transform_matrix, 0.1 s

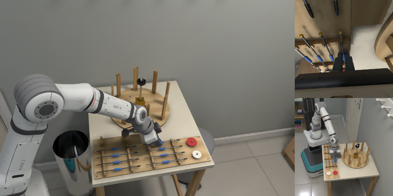R 643 19 20, 47 -15 -87, 30 95 0, 7. Camera 235 -482 880, 40 61 -69, 87 -50 6
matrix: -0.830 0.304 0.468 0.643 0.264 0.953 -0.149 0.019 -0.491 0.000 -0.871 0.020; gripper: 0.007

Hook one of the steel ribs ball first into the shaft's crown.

matrix: -0.830 0.304 0.468 0.643 0.265 0.953 -0.149 0.019 -0.491 0.000 -0.871 0.024; gripper: 0.000
